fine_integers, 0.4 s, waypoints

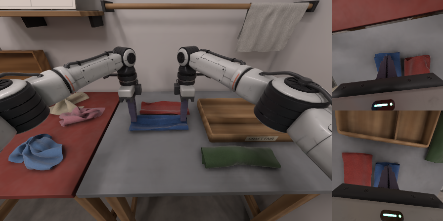R 606 -76 35, -5 0 -100, -100 0 5, 3. L 605 142 33, -6 1 -100, 100 0 -6, 3. Base. Camera 157 0 413, 80 0 -60, 0 -100 0
60592,-7579,3491,21976,-21886,-555,256,60546,14248,3272,-21855,-21949,534,257,0,0,0

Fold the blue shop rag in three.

60890,-7578,2890,21972,-21899,-527,321,60932,14312,2719,-21858,-21956,489,322,40,-1,0
